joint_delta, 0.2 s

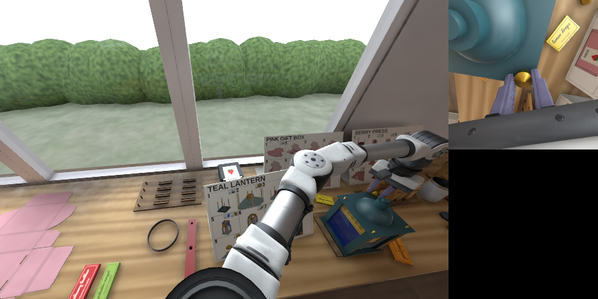R joints 40 95 88 51 87 95 154, 518 -617 196, 0 0 -100, 91 42 0, 24. Torso joints 671. Base. Head -7 39. Camera 255 -10 674, 77 -9 -63, -12 -99 0

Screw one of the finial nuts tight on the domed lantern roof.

R501500499497501501621511 B500500500 E499500
